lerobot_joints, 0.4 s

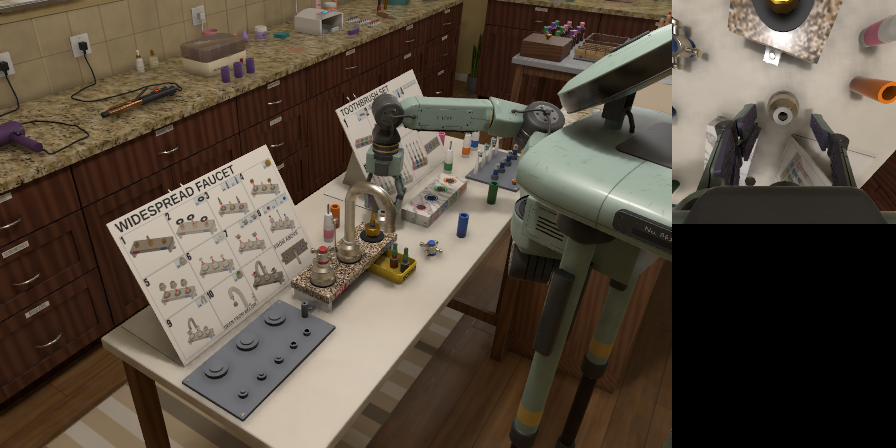R joints 59 111 -78 110 -65 94 111, 663 5 930, -1 0 -100, 84 55 -1, 68. Torso joints 581. Base. Camera -210 918 1664, 64 -55 -54, -65 -76 0
{"j1.pos": 58.7, "j2.pos": 111.3, "j3.pos": -77.6, "j4.pos": 109.6, "j5.pos": -65.4, "j6.pos": 94.1, "j7.pos": 111.0, "grip.pos": 57, "t1.pos": 581.0, "forward.pos": 0.0, "left.pos": 0.0, "turn_left.pos": 0.0}

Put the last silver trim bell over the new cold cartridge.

{"j1.pos": 58.7, "j2.pos": 110.7, "j3.pos": -78.4, "j4.pos": 110.3, "j5.pos": -66.2, "j6.pos": 93.2, "j7.pos": 111.2, "grip.pos": 57, "t1.pos": 580.9, "forward.pos": 0.1, "left.pos": 0.0, "turn_left.pos": 0.0}
